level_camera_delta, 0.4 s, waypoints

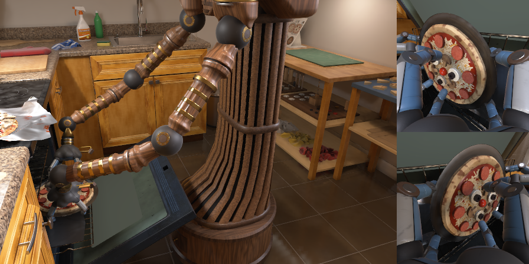R -626 862 1254, 8 82 -57, -51 -46 -73, 139, tips 0 -82 179, 77 0 179, 0 77 179, -82 -1 178. L -575 863 1105, -27 82 51, 85 45 -27, 141, tips 0 85 178, 76 0 179, 0 -76 179, -88 2 178. Base. Camera 1353, 0 43 90, 100 0 0

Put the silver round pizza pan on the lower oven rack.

R493504495500500501503t500500500i504500499m500504499r501502500 L490503500500500500498t500497500i500500500m500500500r504498500 B500500500
